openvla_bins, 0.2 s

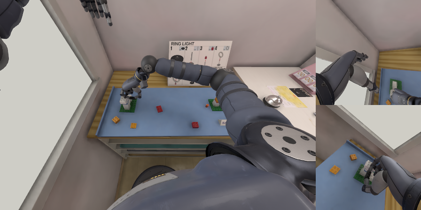R -143 -37 585, -2 64 77, -100 -1 -2, 16, tips 17 24 108, 17 65 108, 6 45 63, -10 43 56, -22 41 51. L -198 -324 390, 0 60 80, 56 67 -50, 96, tips 15 12 123, 21 -106 124, 4 -106 125, -13 -107 122, -28 -104 102. Head -24 53. Camera 1429, 0 -60 -80

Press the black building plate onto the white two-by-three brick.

102 127 120 125 131 131 3 128 128 128 128 128 128 128 128 128 128 128 128 128 128 128 128 128 128 128 128 128 255 128 128 128 128 128 128 128 128 128 128 128 128 128 128 128 128 128
